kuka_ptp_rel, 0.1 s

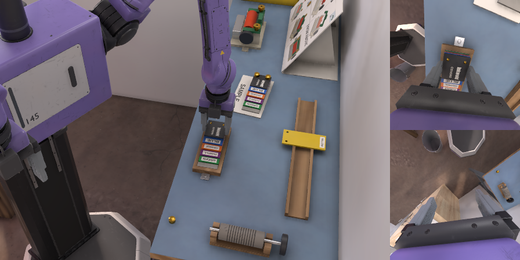R joints 151 60 65 119 -6 -127 102, 361 -223 392, 0 0 -100, 0 100 0, 94. L joints 152 27 -25 136 -53 -14 -37, 302 386 52, 0 0 -100, 87 49 0, 57. Torso joints 779. Base. Camera 905 -367 1018, -47 52 -71, 74 67 0

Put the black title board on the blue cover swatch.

L: PTP_REL {A1 -0.26, A2 -0.10, A3 0.00, A4 0.01, A5 -0.14, A6 0.33, A7 0.03}
L: GRIP(47.0)
